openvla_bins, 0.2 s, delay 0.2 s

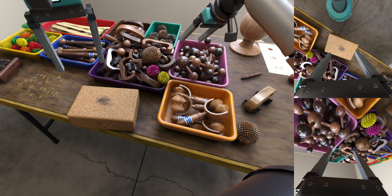R 169 -222 557, -28 15 95, -95 12 -30, 70. L -152 -84 339, 0 64 77, -93 28 -23, 80. Camera 492, 0 -64 -76

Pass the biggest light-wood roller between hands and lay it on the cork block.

115 120 155 122 135 126 137 128 128 128 128 128 128 255
